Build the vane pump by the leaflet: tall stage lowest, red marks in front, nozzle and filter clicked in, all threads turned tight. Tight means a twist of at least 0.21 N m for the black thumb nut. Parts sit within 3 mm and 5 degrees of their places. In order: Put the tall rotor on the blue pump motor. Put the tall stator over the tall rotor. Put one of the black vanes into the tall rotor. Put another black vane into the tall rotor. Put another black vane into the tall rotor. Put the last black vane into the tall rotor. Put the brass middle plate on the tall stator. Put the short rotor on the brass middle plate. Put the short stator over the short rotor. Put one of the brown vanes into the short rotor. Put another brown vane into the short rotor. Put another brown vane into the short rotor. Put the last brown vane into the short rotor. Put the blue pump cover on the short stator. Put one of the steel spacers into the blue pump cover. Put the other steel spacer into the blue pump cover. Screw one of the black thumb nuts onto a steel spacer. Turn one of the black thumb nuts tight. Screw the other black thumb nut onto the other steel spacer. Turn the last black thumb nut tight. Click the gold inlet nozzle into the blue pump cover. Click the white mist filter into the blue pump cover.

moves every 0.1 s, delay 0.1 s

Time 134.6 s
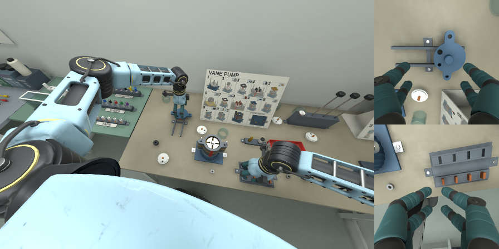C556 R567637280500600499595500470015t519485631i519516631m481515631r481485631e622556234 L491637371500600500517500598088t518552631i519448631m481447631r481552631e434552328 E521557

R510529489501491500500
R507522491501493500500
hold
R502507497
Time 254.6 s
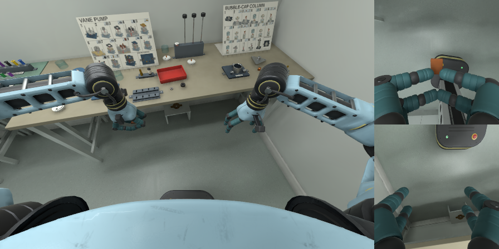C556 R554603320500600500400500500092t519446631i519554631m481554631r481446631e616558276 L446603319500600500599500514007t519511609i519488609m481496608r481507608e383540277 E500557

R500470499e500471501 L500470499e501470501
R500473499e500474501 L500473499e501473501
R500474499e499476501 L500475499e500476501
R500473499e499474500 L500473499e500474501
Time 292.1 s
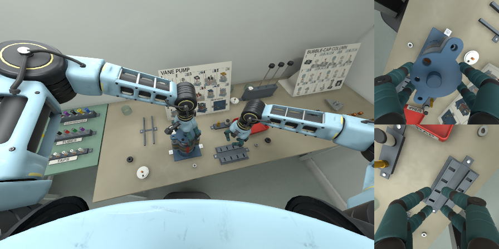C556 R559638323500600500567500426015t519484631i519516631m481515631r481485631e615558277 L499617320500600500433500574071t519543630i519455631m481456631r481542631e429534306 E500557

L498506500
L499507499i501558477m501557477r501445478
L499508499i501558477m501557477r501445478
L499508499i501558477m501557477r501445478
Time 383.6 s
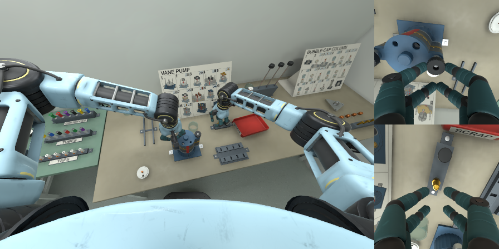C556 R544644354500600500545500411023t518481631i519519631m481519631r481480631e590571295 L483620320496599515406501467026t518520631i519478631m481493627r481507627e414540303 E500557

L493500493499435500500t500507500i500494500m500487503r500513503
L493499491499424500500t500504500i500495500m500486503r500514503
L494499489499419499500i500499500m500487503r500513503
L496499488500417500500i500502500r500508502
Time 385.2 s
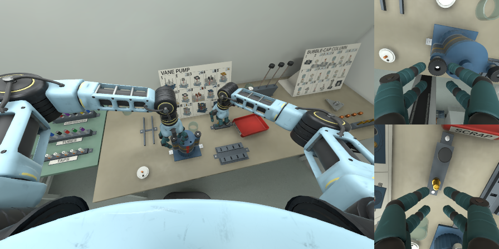C556 R544644354500600500545500411023t518481631i519519631m481519631r481480631e590571295 L487620312506599488589500546035t518526631i519474631m481475631r481525631e412547302 E500557

L507499508500416499500
L505499510500416499500e494500497
L502499510500416499500e496498498
L500499510500416499500
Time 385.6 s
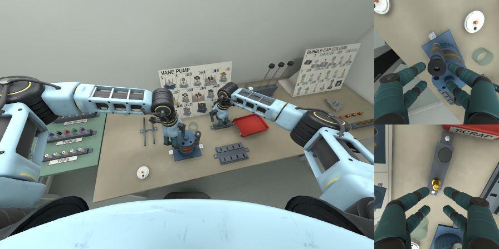C556 R544644354500600500545500411023t518481631i519519631m481519631r481480631e590571295 L489620315513599497522500597035t518526631i519474631m481475631r481525631e409548301 E500557

L497500510500416500500
L495500509500416500500
L493500508500418500500e503503502
L493499506501427499500
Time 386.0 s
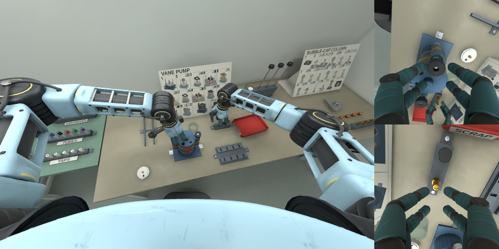C556 R544645354500600500545500411023t518481631i519519631m481519631r481480631e590571295 L488621319511599508440500580035t518526631i519474631m481475631r481525631e409549301 E500557

L493499504501439500500
L495499502501459500500
L497500500500477500500
hold
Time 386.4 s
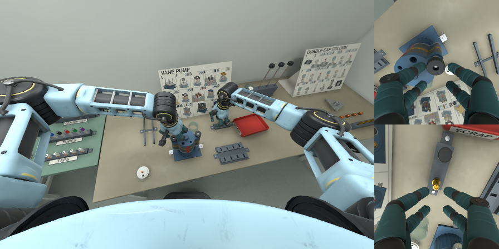C556 R544644354500600500545500411023t518481631i519519631m481519631r481480631e590571295 L486620320504599514405500530035t518526631i519474631m481475631r481525631e410549301 E500557

hold
hold
hold
L500499499500503500500t500494500i500506500m500506500r500494500
L501499499500508500500t500498500i500502500m500502500r500498500
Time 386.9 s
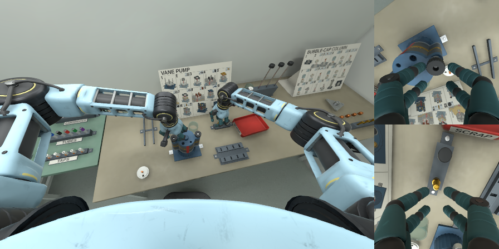C556 R544644354500600500545500411023t518481631i519519631m481519631r481480631e590571295 L486620320503599513403500525035t518526631i519475631m481475631r481525631e410549301 E500557

L502499498500519500500t500495499i500509498m500508498r500491498
L504499497500532500500t500495500i500501500m500505500r500495500
L505500495500550500500e498495499
L506500493500565500500t500501500i500499500m500503501r500497501
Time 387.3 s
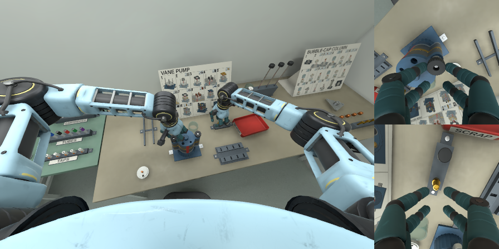C556 R544644354500600500545500411023t518481631i519519631m481519631r481480631e590571295 L487620320506599512411500545027t518521631i519478631m481481630r481518630e410549301 E500557

L506500491500576500500t500499499i500503499m500501500r500499500
L506500489500581499500t500494498i500511497m500507497r500492497
L504499488500583499500t500488496i500518494m500514494r500486494
L502499488500584499500t500487496i500521493m500517493r500483493e502497501
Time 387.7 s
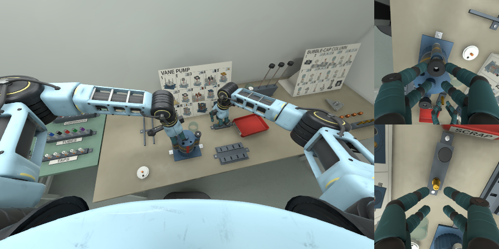C556 R544644354500600500545500411023t518481631i519519631m481519631r481480631e590571295 L489620317513599504466500594025t518520631i519479631m481485630r481514630e409548301 E500557

L499499487500584500500i500519493m500512495r500488495
L497499488500584500500t500486495
L494499488500584500500
L492499489500584500500
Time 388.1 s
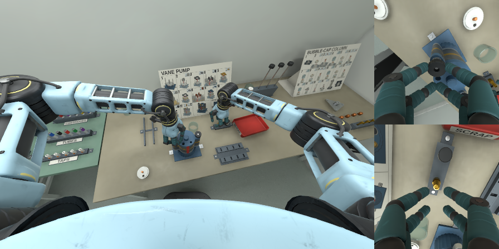C557 R544645354500600500545500411023t518481631i519519631m481519631r481480631e590571295 L489620314512599493550500587023t519520630i519480631m481494627r481506627e410548301 E500557

L490499491500584500500
L489499493500584500500
L488499495500585500500
L487499498500584500500e511494505
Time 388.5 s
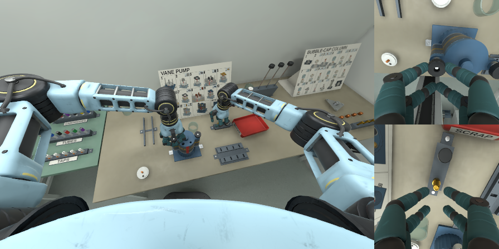C557 R544645353500600500545500411023t518481631i519519631m481519631r481480631e590571295 L486620312502599487599500517023t519520630i519480631m481494627r481506627e412548301 E500557

L487499500500584501500
L488499503500584501500
L489499505500584501500
L490500507500584501500
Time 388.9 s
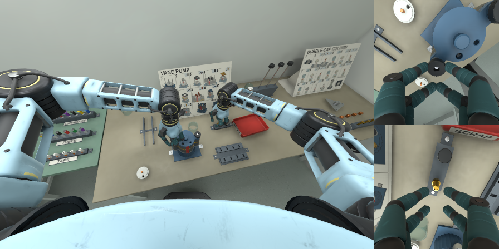C557 R543645353500600500545500411023t518481631i519519631m481519631r481480631e590571295 L482620312492599490576500435023t519519630i519480631m481494627r481506627e414546303 E500557

L492500508500584501500
L494500510500584501500
L497499510500584501500e500491500
L499499511500584501500e501490500
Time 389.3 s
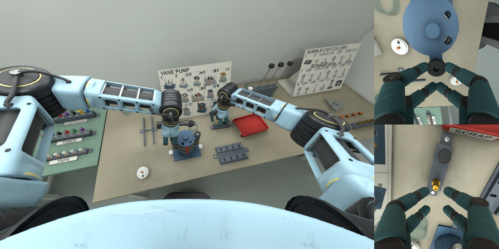C557 R543644354500600500545500411023t518481631i519519631m481519631r481480631e590571295 L481620316487599500500500400024t519519630i519480631m481494627r481506627e415544304 E500557

L502499510500584500500
L504499509501583500500
L505499507501574500500
L504499506501561500500t499487496i501520493
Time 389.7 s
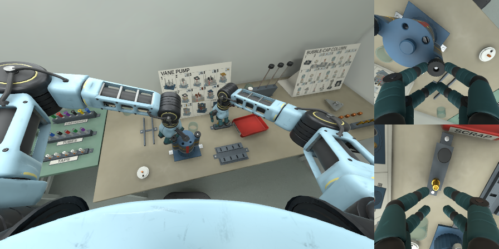C556 R544645354500600500545500411023t518481631i519519631m481519631r481480631e590571295 L482621319491599510424500435023t519519630i519479631m481494627r481506627e415542304 E500557

L503499504501541500500
hold
hold
Li501520492
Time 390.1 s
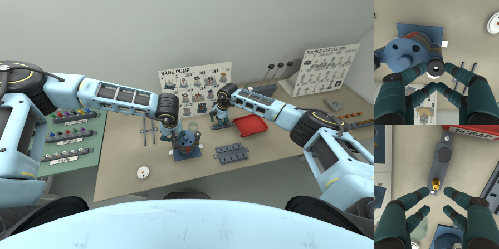C556 R544645354500600500545500411023t518481631i519519631m481519631r481480631e590571296 L484621320497599513403500474024t519518630i519479631m481494627r481506627e414541303 E500557

Li501521492
Li501521492
Lt500491497i501516495m500505498r500495498
L498499502501497500500t500497499i500505498m500502499r500498499
L498499501501492500500t500501500i500499500m500499500r500501500
L496499500500481500500t500503500i500497500m500497500r500503500
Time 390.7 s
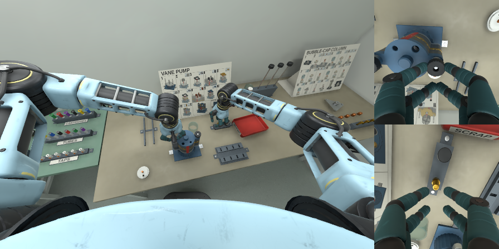C556 R544645354500600500545500411023t518481631i519519631m481519631r481480631e590571296 L484621320497599513403500476024t519519630i519478631m481494627r481506627e414541303 E500557

L495500499500467500500t500505500i500495500m500495500r500505500
L493500496500449500500t500507500i500494500m500487502r500513502
L493500493500434500500t500504500i500496499m500486503r500514503
L493499491500424501500i500501500m500487504r500513504e507505503
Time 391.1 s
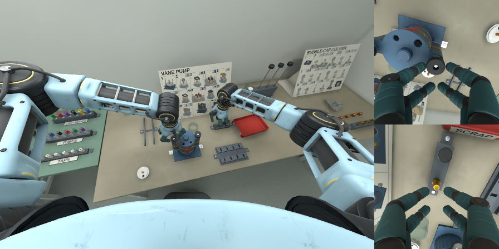C557 R544645354500600500545500411023t518481631i519519631m481519631r481480631e590571295 L483621320493599512413500450034t519524631i519474631m481488627r481511627e415542303 E500557

L494499489500419501500e504504502
L496499488501417501500r500505501
L498500488501416500500m500497500
L501500487501416500500m500498500r500502500
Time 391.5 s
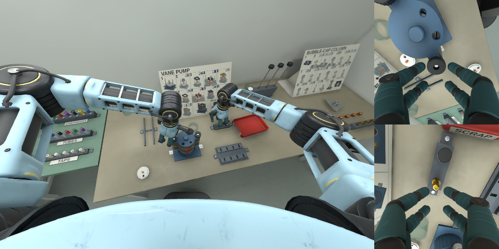C556 R544645354500600500545500411023t518481631i519519631m481519631r481480631e590571295 L481621317487599503476500403036t519526631i519474631m481476631r481523631e416544304 E500557

L503500488500416500500
L506500489500416500500e497506499
L507500491500416500500
L509499493500416500500
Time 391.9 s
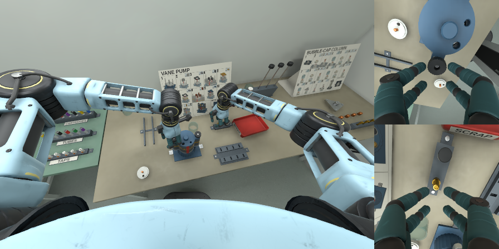C556 R544645354500600500545500411023t518481631i519519631m481519631r481480631e590571295 L482621313489599492559500419035t519526631i519475631m481475631r481525631e415546303 E500557

L510499495500416500500
L511499497500416500500
L511500499500416500500
L511500502500416500500e491502496
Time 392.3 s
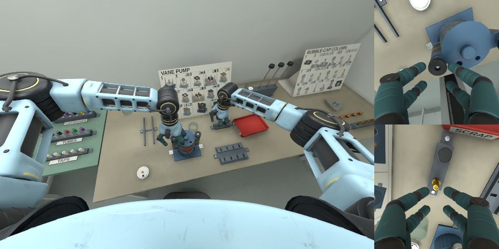C556 R544644354500600500545500411023t518481631i519519631m481519631r481480631e590571295 L485620312499599487600500493035t519526631i519475631m481475631r481525631e413547302 E500557

L510499504500416500500e491500496
L508499507500416500500e494499497
L506499508500416499500
L504500510500416499500
